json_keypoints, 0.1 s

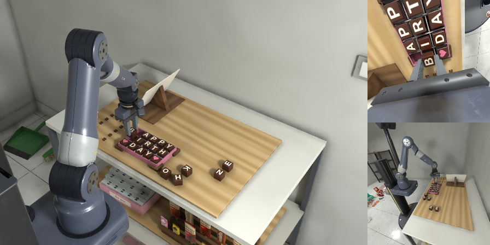R 449 149 76, 1 1 -100, -100 1 -1, 29. Base. Camera -393 -717 1085, 62 46 -63, 59 -81 0
{"arm": {"points": [448.6, 147.7, 195.7, 474.1, 148.9, 75.9, 424.6, 149.6, 75.6]}, "base": [0.0, 0.0, 0.000]}

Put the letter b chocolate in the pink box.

{"arm": {"points": [448.3, 146.6, 186.1, 472.7, 147.7, 66.2, 425.3, 148.3, 66.0]}, "base": [0.0, -0.1, 0.000]}
